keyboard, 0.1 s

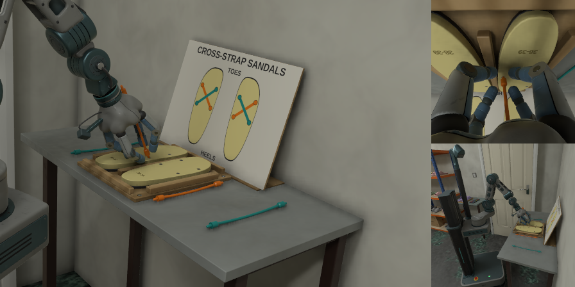R -140 432 1267, 42 83 37, -2 -40 92, 36, tips 0 -27 158, 26 0 157, 0 28 157, -28 0 158. Base. Camera 490, 3 30 95, 100 -10 0

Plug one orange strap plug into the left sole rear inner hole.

> r1 x1
